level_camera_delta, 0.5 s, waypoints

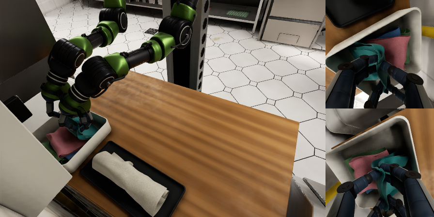R -398 511 474, -12 99 -11, 72 16 67, 0, tips 0 -8 142, 12 9 144, -12 9 144. L -337 510 417, -32 95 -4, -83 -30 -47, 1, tips 0 9 142, 12 -10 144, -12 -9 144. Base. Camera 600, -5 72 69, 100 7 0

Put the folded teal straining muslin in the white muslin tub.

R483511481501500502500t500518490i500486494m500485493 L484510481501500502499t500482491i500515493m500514493 B500500500
